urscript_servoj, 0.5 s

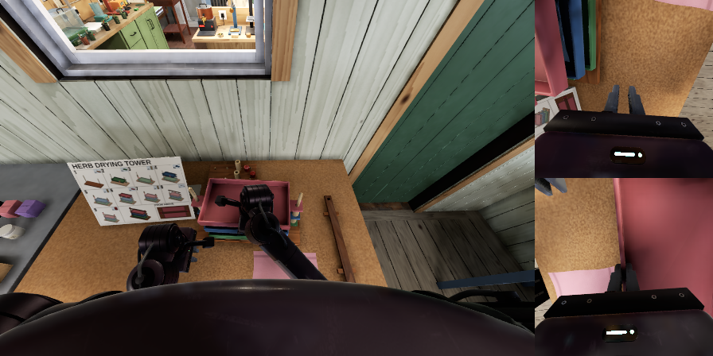R joints 0 -5 -47 108 33 -100 108, 350 87 192, 3 26 -97, 100 -5 2, 7. L joints -42 0 1 141 5 -95 85, 254 241 175, 6 0 -100, -100 0 -6, 16. Torso joints 885. Base. Head 0 54. Camera 124 8 787, 58 0 -81, 0 -100 1
servoj([-0.0001, -0.0832, -0.8289, 1.8797, 0.5800, -1.7488, 1.8822]) # right
rq_move(240) # right
servoj([-0.7386, 0.0065, 0.0121, 2.4591, 0.0878, -1.6612, 1.4821]) # left
rq_move(217) # left
set_torso([0.885])
set_base([0.000, 0.000, 0.0000])
set_head([-0.0013, 0.9509])

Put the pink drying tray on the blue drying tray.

servoj([-0.0041, -0.0834, -0.8254, 1.8778, 0.5794, -1.7483, 1.8779]) # right
rq_move(186) # right
